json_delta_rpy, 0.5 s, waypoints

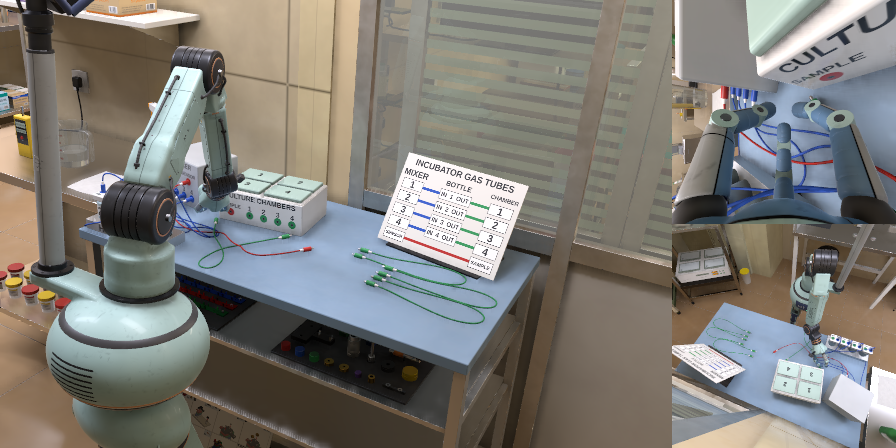R 534 262 67, 54 60 -60, -43 -42 -80, 22, tips 0 -19 147, 16 10 146, -16 9 147. Base. Camera -963 -969 897, 80 43 -42, 49 -87 5

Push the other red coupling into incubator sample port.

{"arm": {"position": {"x": 9.8, "y": 0.2, "z": -16.8}, "rotation": {"roll": -3.3, "pitch": 1.6, "yaw": -5.1}, "thumb": {"thumb_x": 0.0, "thumb_y": -0.2, "thumb_z": 0.2}, "index": {"index_x": -0.1, "index_y": 0.3, "index_z": 0.3}, "middle": {"middle_x": 0.1, "middle_y": -0.1, "middle_z": 0.0}}}
